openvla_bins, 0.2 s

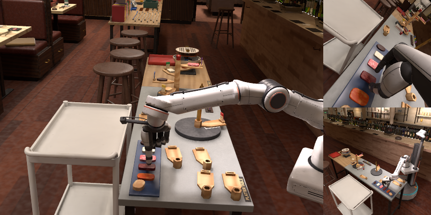R -50 190 1391, -4 93 37, -2 -37 93, 21, tips 21 37 177, 22 96 178, 9 62 105, -14 57 94, -30 55 85. Base. Camera 789, 5 -92 -39

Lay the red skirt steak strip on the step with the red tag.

127 131 128 128 130 129 39 128 128 128 128 128 128 128 128 128 128 128 128 128 128 128 128 128 128
